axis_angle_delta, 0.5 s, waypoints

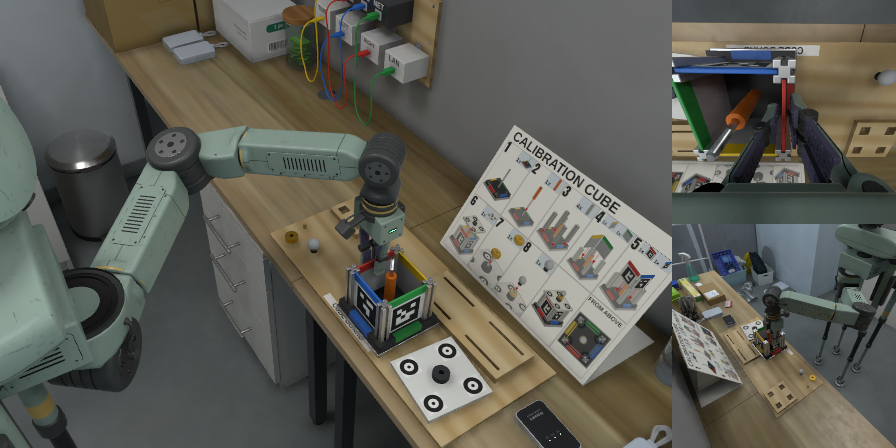R 735 22 117, 0 1 -100, -4 100 1, 14. Base. Camera 250 -649 985, 37 63 -68, 86 -50 1

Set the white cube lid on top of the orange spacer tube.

position: 0.0 0.0 3.2
